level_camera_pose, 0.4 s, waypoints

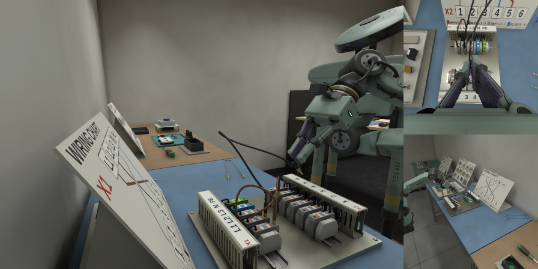R 216 135 436, -62 74 -24, -38 -1 93, 3. Base. Camera 307, 0 19 98, 100 2 0
R554534359438574476462499593003 B500500500

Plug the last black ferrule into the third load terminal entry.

R556542358434571474464500593000
